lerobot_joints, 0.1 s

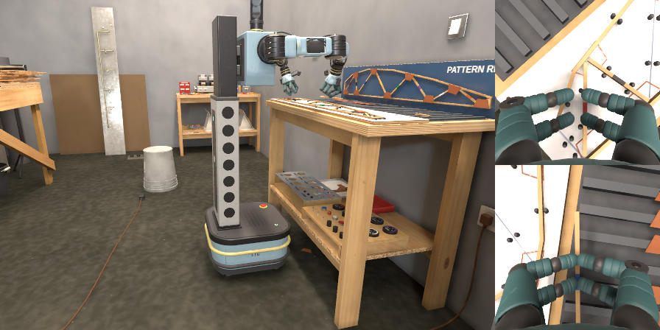R joints 93 3 -97 64 -72 69 -131, 508 105 887, -5 33 -94, 99 16 1, 0, tips 19 -6 109, 19 7 109, -19 7 109, -19 -7 109. L joints 97 102 -101 133 -90 66 -101, 381 318 885, 28 -26 -92, -67 -74 0, 7, tips 19 12 109, 19 -12 109, -19 -12 109, -19 12 109. Torso joints 622. Base. Camera -357 -1500 998, 23 93 -28, 97 -24 0
{"right_j1.pos": 92.9, "right_j2.pos": 2.8, "right_j3.pos": -97.3, "right_j4.pos": 64.3, "right_j5.pos": -71.7, "right_j6.pos": 69.1, "right_j7.pos": -131.0, "right_grip.pos": 0, "right_thumb_x.pos": 18.6, "right_thumb_y.pos": -6.1, "right_thumb_z.pos": 108.8, "right_index_x.pos": 18.6, "right_index_y.pos": 6.7, "right_index_z.pos": 108.9, "right_middle_x.pos": -18.6, "right_middle_y.pos": 6.8, "right_middle_z.pos": 108.8, "right_ring_x.pos": -18.6, "right_ring_y.pos": -6.7, "right_ring_z.pos": 108.8, "left_j1.pos": 97.5, "left_j2.pos": 101.6, "left_j3.pos": -101.3, "left_j4.pos": 133.3, "left_j5.pos": -89.5, "left_j6.pos": 66.1, "left_j7.pos": -101.3, "left_grip.pos": 7, "left_thumb_x.pos": 18.6, "left_thumb_y.pos": 11.9, "left_thumb_z.pos": 109.3, "left_index_x.pos": 18.6, "left_index_y.pos": -11.7, "left_index_z.pos": 109.0, "left_middle_x.pos": -18.6, "left_middle_y.pos": -11.7, "left_middle_z.pos": 108.9, "left_ring_x.pos": -18.6, "left_ring_y.pos": 11.7, "left_ring_z.pos": 109.0, "t1.pos": 622.4, "forward.pos": 0.0, "left.pos": 0.0, "turn_left.pos": 0.0}

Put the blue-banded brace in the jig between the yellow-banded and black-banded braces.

{"right_j1.pos": 92.5, "right_j2.pos": 0.8, "right_j3.pos": -95.9, "right_j4.pos": 72.6, "right_j5.pos": -71.3, "right_j6.pos": 70.8, "right_j7.pos": -136.8, "right_grip.pos": 0, "right_thumb_x.pos": 18.6, "right_thumb_y.pos": -4.7, "right_thumb_z.pos": 107.8, "right_index_x.pos": 18.6, "right_index_y.pos": 4.9, "right_index_z.pos": 107.8, "right_middle_x.pos": -18.6, "right_middle_y.pos": 4.8, "right_middle_z.pos": 107.7, "right_ring_x.pos": -18.6, "right_ring_y.pos": -4.7, "right_ring_z.pos": 107.7, "left_j1.pos": 97.4, "left_j2.pos": 102.5, "left_j3.pos": -101.3, "left_j4.pos": 132.8, "left_j5.pos": -89.3, "left_j6.pos": 65.0, "left_j7.pos": -103.0, "left_grip.pos": 7, "left_thumb_x.pos": 18.6, "left_thumb_y.pos": 12.0, "left_thumb_z.pos": 109.3, "left_index_x.pos": 18.6, "left_index_y.pos": -11.4, "left_index_z.pos": 108.6, "left_middle_x.pos": -18.6, "left_middle_y.pos": -11.8, "left_middle_z.pos": 108.9, "left_ring_x.pos": -18.6, "left_ring_y.pos": 11.8, "left_ring_z.pos": 108.9, "t1.pos": 622.4, "forward.pos": 0.0, "left.pos": -0.1, "turn_left.pos": 0.0}
